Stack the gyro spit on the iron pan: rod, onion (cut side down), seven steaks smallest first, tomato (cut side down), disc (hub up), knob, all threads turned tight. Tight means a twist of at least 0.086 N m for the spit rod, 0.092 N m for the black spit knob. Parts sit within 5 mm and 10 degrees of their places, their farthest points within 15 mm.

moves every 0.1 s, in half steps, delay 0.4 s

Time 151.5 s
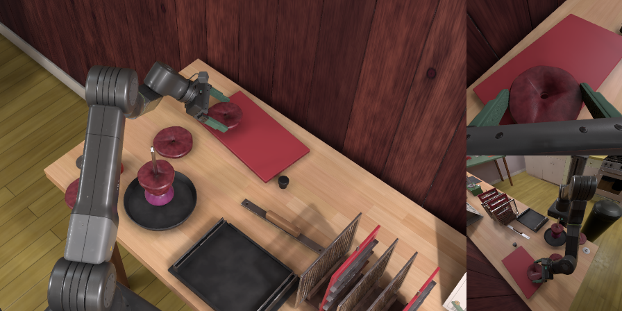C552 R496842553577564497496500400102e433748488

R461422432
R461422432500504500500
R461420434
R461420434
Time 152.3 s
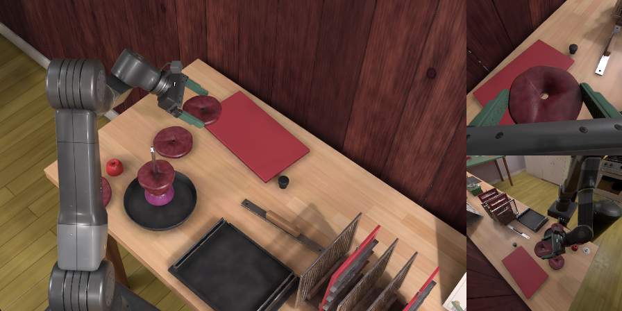C552 R480809528576564495493500400102e424718462

R453440423500502500500
R448458415500504500500
R447480413
R448500415
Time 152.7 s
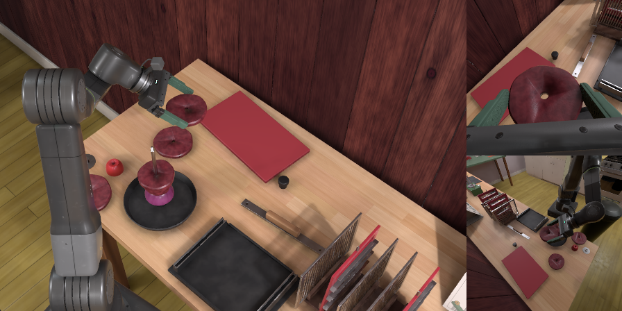C552 R471793514576564494492500400102e419706444

R458512430498502500500
R467516444
R477516462
R486512479500502502500
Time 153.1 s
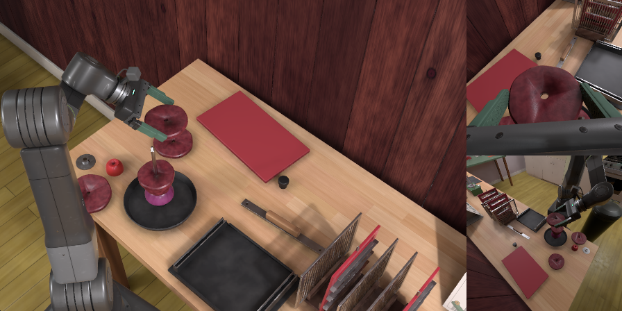C552 R459786495576564493491501400102e416699425

R494506491
hold
hold
hold
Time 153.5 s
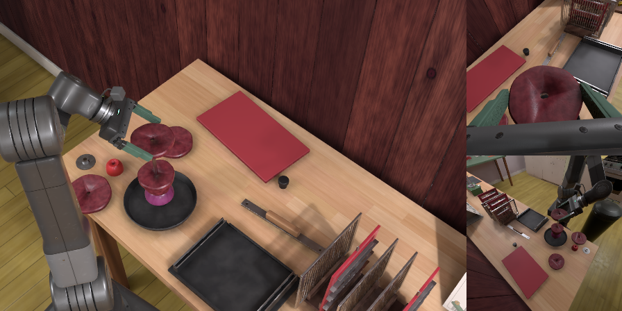C552 R453789485576564492490500401102e415697417

hold
hold
R502500500
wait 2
R500500498
hold
R500500498
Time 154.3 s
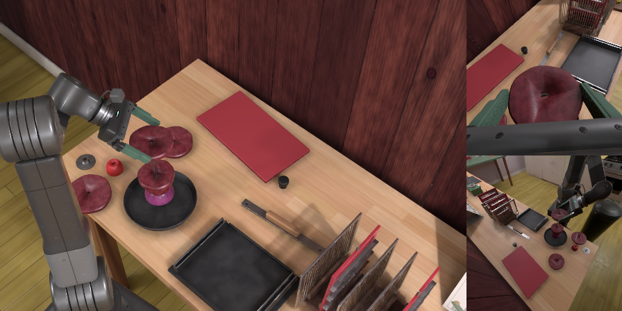C552 R453790484576565492489500401102e415697417

R500510498
R500520498
R500526500
R500530500
R500532498
R500538498
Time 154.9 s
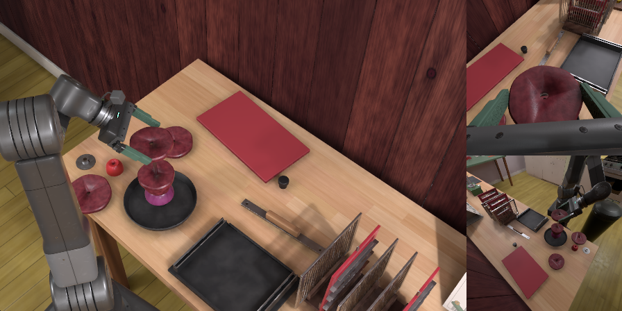C552 R453792484576565492489500401102e415697417

R500566498
R502586498
R502590498
R500584498
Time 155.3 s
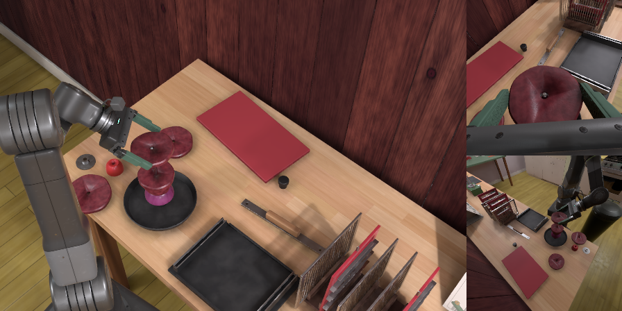C552 R452796484577563492489501401102e414698422

R502572498
R502558498
R500548498
R500540498
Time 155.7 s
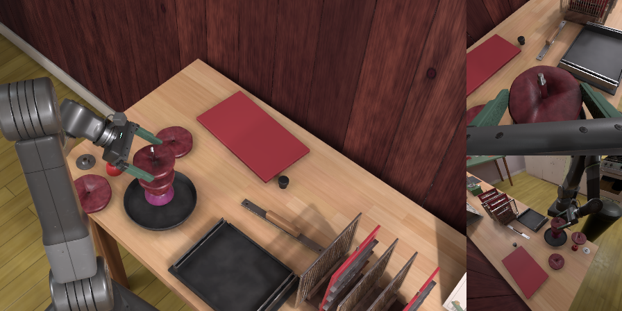C552 R452810484578562492489500401102e411702432

R502530498
hold
hold
R502512498
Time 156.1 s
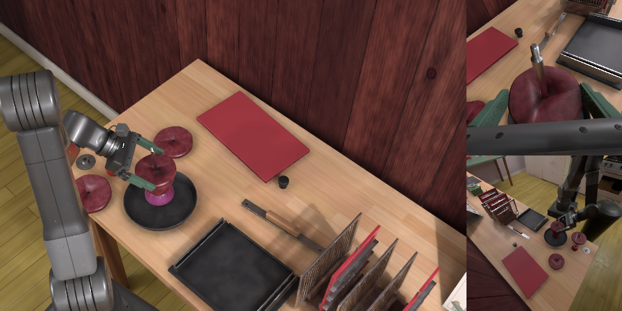C552 R452819484578562492489500401102e409705440

R502504498501500506510
hold
hold
hold
R498496498500500502500
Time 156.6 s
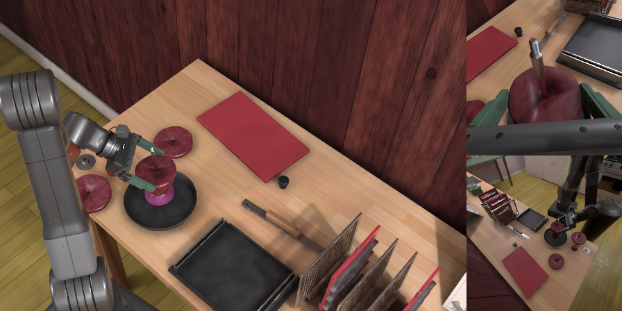C552 R452819484578563492489500401102e409706441

R484490501
R467484503
R443476510502500502500
R426474521501502504500
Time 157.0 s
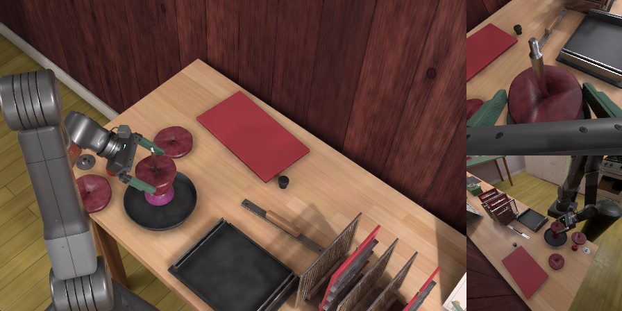C552 R452820484576564492489500401110e409706441

R427494546502502511500
R440520569501502516500
R470540584502504521500
R498548587503504523500
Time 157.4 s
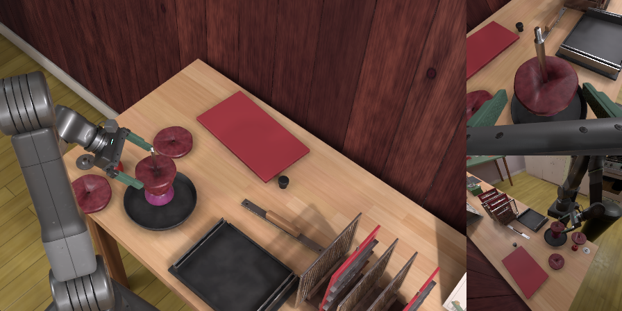C552 R443816486576565492489501401110e406705438

R521552584503504525500
R532552582505504524500
R538552580506504522500
R541550576506504522500
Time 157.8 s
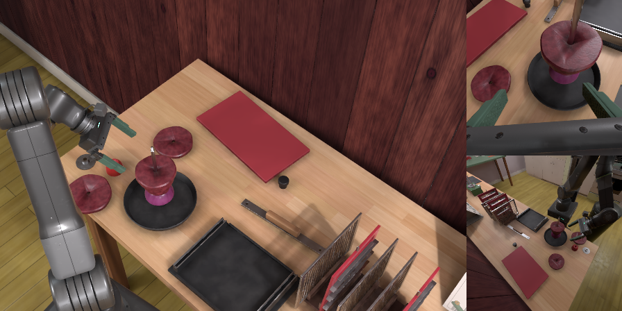C552 R432821502567574491487500401110e402709445

R541546574506502522500
R541542568504502519500
R535536557503502515500
R528528543503502513500
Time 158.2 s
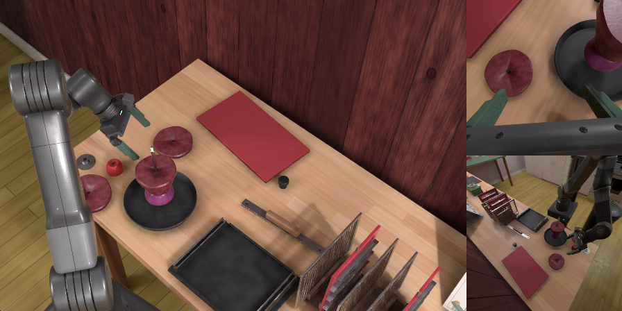C552 R439833521552585491483500401110e406717460

R518518528504502509500
R513510517503500505500
R505504507
hold
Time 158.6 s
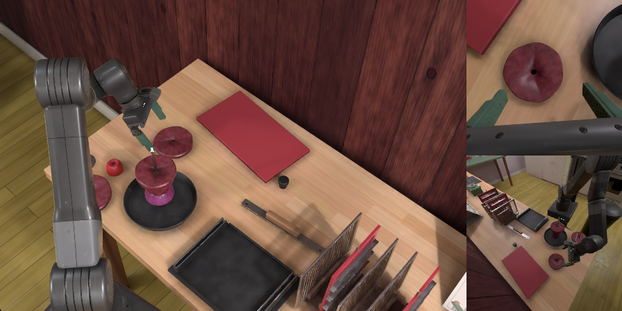C552 R447842535540591492481499402110e414726471

hold
hold
hold
hold
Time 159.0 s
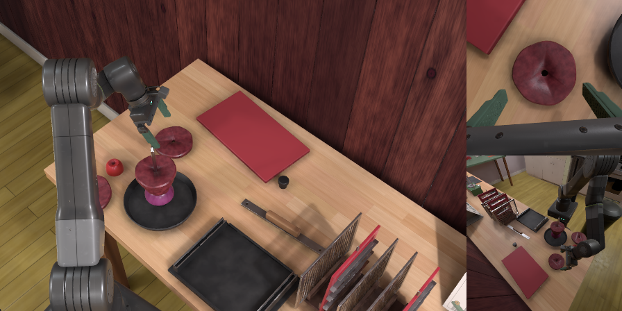C552 R449844539537593493481500402110e416729475

R501496496
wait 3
R498504498501500506500
R498508498503500515500
R498512498504500521500
R497518497506500528500
R497520497505500532500
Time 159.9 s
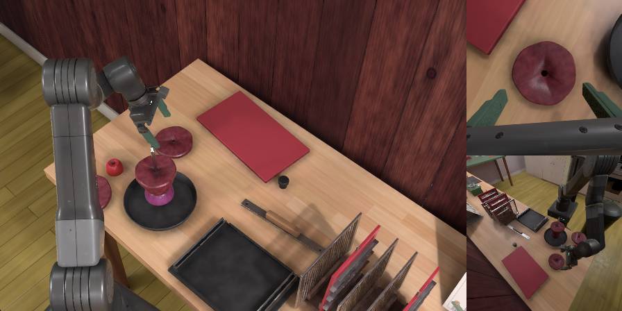C552 R449844539537593493481500402110e416729474

R497520497505500532500
R497522497507500526500
R498524498506500520500
R505522497501500513500
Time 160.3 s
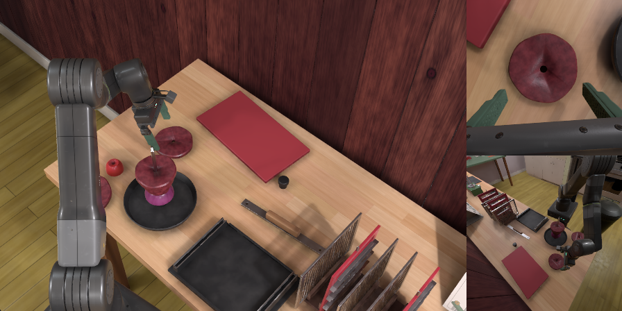C552 R448847539522597496481500402110e420728474

R509520498
R513512495
R514504493
R509500496
